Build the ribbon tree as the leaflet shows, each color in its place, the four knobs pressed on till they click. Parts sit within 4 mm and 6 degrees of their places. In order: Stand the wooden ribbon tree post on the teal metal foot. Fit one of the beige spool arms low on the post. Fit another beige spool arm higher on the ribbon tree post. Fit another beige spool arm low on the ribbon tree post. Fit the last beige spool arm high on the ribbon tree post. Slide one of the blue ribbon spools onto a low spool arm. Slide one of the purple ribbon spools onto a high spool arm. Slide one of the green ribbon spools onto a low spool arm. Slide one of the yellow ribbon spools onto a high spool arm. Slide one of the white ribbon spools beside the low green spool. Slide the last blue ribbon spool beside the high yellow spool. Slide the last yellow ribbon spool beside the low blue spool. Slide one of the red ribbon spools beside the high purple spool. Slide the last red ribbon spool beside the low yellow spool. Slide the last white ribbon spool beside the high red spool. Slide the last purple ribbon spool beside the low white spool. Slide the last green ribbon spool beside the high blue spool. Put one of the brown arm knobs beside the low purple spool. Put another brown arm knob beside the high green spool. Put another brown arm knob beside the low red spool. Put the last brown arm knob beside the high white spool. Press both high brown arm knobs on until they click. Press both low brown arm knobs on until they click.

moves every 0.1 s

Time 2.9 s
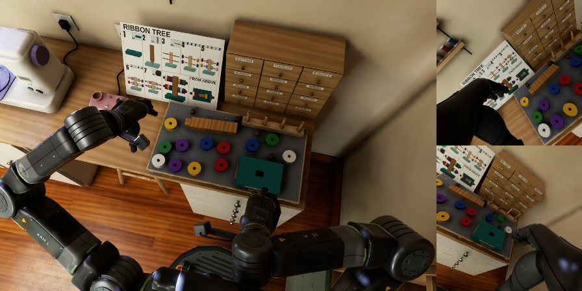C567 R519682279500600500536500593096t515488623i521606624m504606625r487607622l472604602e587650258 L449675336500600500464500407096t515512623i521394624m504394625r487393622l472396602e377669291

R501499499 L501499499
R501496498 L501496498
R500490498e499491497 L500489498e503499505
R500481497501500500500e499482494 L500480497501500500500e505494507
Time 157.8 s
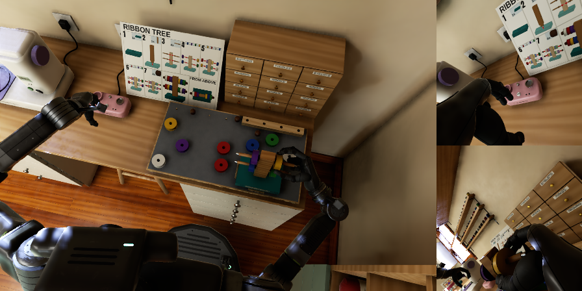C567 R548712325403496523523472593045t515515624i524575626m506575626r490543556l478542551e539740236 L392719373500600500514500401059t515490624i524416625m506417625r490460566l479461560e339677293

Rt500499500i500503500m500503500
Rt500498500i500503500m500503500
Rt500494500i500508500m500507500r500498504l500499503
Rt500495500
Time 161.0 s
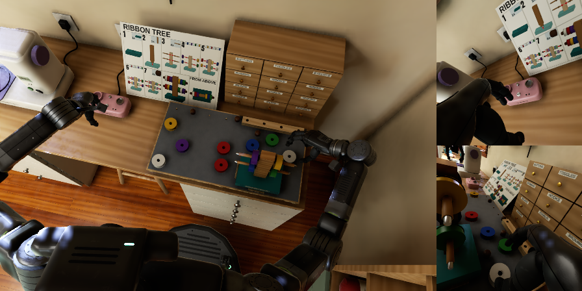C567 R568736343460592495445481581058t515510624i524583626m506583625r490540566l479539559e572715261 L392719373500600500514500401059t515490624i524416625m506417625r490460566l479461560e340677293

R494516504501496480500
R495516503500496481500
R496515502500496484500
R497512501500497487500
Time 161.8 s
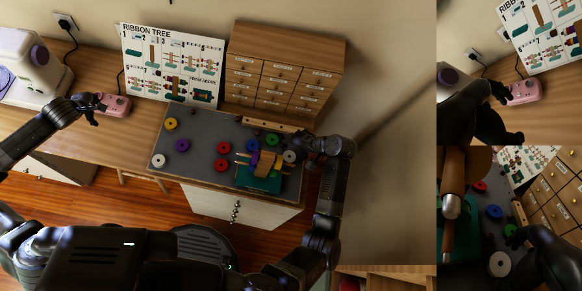C567 R567745345492599493436500576058t515510624i524583626m506583625r490540566l479539559e572716260 L392719373500600500514500401059t515490624i524416625m506417625r490460566l479461560e340677293

hold
R500508499
R500517499
R499522499
R500518500
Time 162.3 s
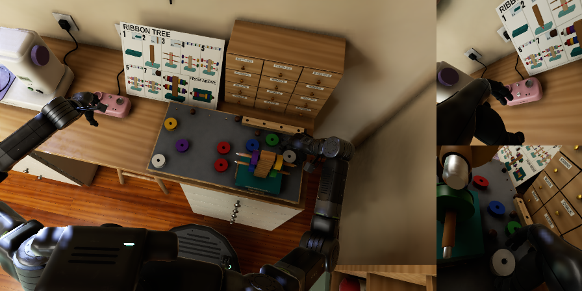C567 R567750345492599493436500576058t515510624i524583626m506583625r490540566l479539559e571718259 L392719373500600500514500401059t515490624i524416625m506417625r490460566l479461560e339677293

R500510500
hold
R500500499
hold
hold
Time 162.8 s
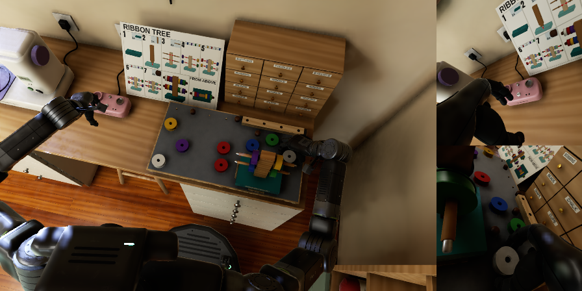C567 R567753345492599493436500576058t515510624i524583626m506583625r490540566l479539559e570718259 L392719373500600500514500401059t515490624i524416625m506417625r490460566l479461560e339677293

Rt500505500i500495500m500495500
hold
Rt500505500m500495500
Rt500504500i500495500m500495500
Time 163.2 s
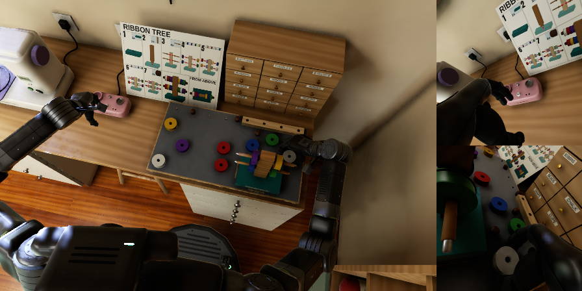C567 R567753345492599493436500576048t515515624i524578626m506578625r490540566l479539559e570718259 L392719373500600500514500401059t515490624i524416625m506417625r490460566l479461560e339677293

Rt500504500i500494500m500495500
Rt500504500i500494500m500496500
Rt500501500i500499500m501500500
Rt501512499i499495499m500496499r500500498l500500499
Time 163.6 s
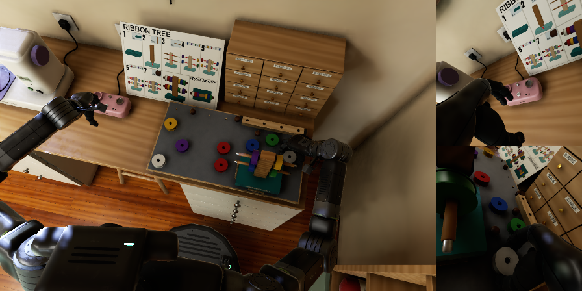C567 R567753345492599493436500576045t515515625i524575626m506575625r490540566l479539559e570718259 L392719373500600500514500401059t515490624i524416625m506417625r490460566l479461560e339677293

Rt502523495i499490497m500491497r500500497l500500497
Rt503530492i498485496m499487496
R500493500r500500497
R500483500t502528493i498483497m500486496r500500497l501501498
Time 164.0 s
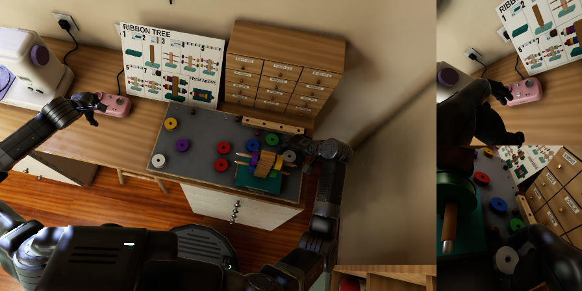C567 R567752345492599493435500576041t515519624i523575625m506575625r490540562l479540556e570718259 L392719373500600500514500401059t515490624i524416625m506417625r490460566l479461560e339677293

R501478500500501502500l501501498
R502482499500503507500r500500497l501501498
R503487498499505513500t502529492l500500498
R505490497498506517500r500501497l500500498
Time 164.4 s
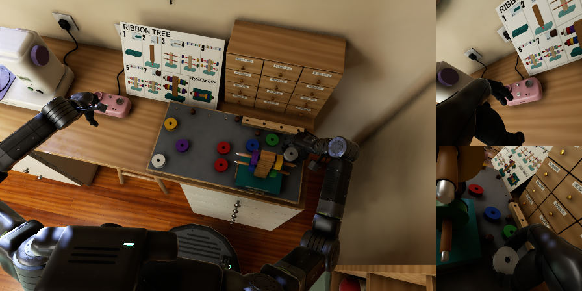C567 R567746345481598493439494579041t515518624i524575626m506574625r490540559l479540554e571717260 L392719373500600500514500401059t515490624i524416625m506417625r490460566l479461560e339677293

R506491496498506519500
R506492495498507520500r500501498l500501498
R506492494499507520500
R507493493499507520500
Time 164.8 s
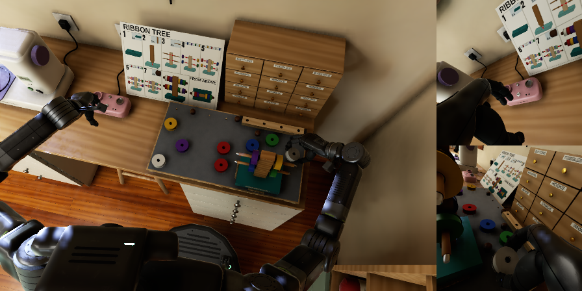C567 R569742343456589494450481584041t515518624i524575626m506574625r490541557l479541552e571717260 L392719373500600500514500401059t515490624i524416625m506417625r490460566l479461560e339677293

R507494492499507519500t503529492r499501499
R507495490499506520500
R507495489499506520500
R508495488500506520500r500502499
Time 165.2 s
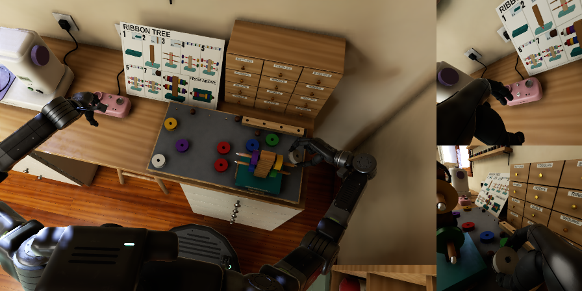C567 R570740340434575498464470588041t515518624i524575626m506574625r490542556l478541551e570718258 L392719373500600500514500401059t515490624i524416625m506417625r490460566l479461560e339677293

R508495487500507519500
R507496486500507520500
R507495485500506520500
R506496484500505520500
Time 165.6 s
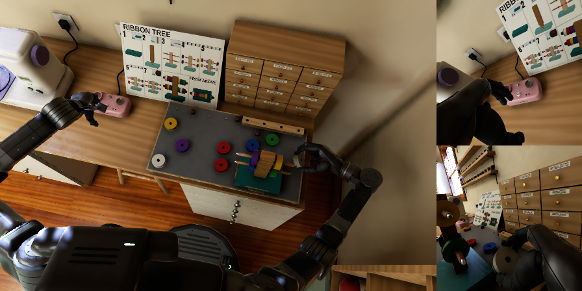C567 R573738335417555505481463591041t515518624i524575626m506574625r490543556l478541551e569721255 L392719373500600500514500401059t515490624i524416625m506417625r490460566l479461560e339677293

R506496482501505520500
R505497482501506520500
R504497481501505520500
R503497481501505521500
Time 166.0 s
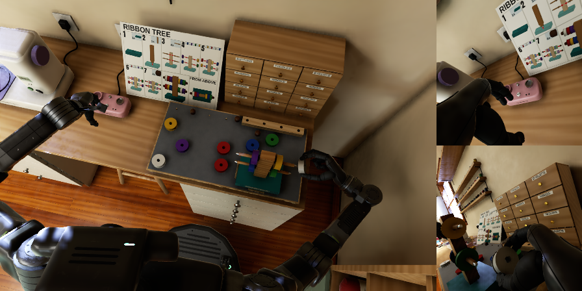C567 R574736328406531512498459591041t515518624i524575626m506574625r490543556l478541551e566725251 L392719373500600500514500401059t515490624i524416625m506417625r490460566l479461560e339677293

R500497481502504521500
R498497481502504521500
R494498482502503519500
R491499485502503518500
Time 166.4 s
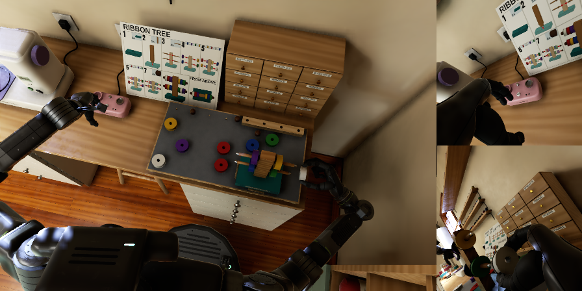C567 R573734321402505518514458590041t515518624i524575626m506574625r490543556l478541551e560730246 L392719373500600500514500401059t515490624i524416625m506417625r490460566l479461560e339677293

R487499490502502516500
R485500495501501513500
R487499499501500508500
R493500500501500504500
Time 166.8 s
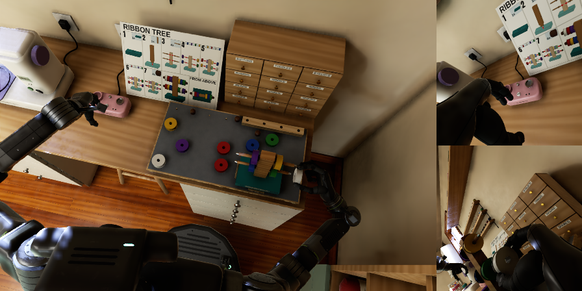C567 R568733320402490519522459589041t515518624i524575626m506574625r490543556l478541551e552735243 L392719373500600500514500401059t515490624i524416625m506417625r490460566l479461560e339677293

hold
hold
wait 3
R500499501
hold
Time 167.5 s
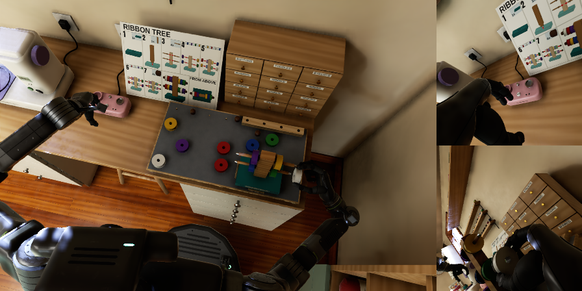C567 R568733320402489519522459588041t515518624i524575626m506574625r490543556l478541551e552735244 L392719373500600500514500401059t515490624i524416625m506417625r490460566l479461560e340677293

hold
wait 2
R498500500t504529492m499486496
R495500501
R493499501
